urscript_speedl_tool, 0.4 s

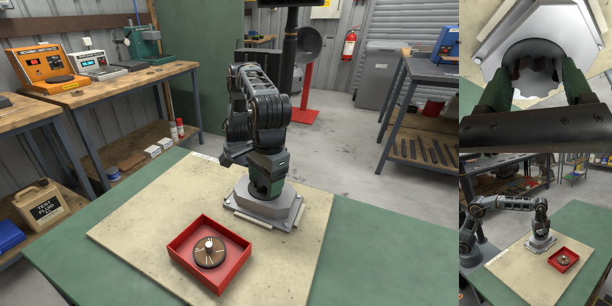R 78 368 437, 0 100 0, -50 0 86, 65. Base. Camera 454, -2 54 84, 100 3 0

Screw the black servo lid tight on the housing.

speedl(in_tool([0.000, 0.000, 0.000, 0.00, 0.00, -0.56]), a=5)
rq_move(188)
set_base([0.000, 0.000, 0.000])
